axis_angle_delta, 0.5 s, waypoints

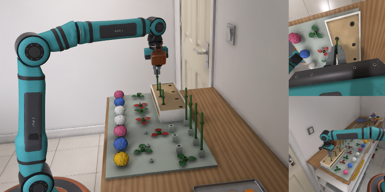R 652 285 156, 0 0 -100, 100 7 0, 7. Camera 572 -1054 595, 1 92 -39, 100 -3 -7

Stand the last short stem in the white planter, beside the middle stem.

position: 0.0 0.1 -3.3; rotation: 0.52 -0.78 0.35 0.2; gripper: 0.4
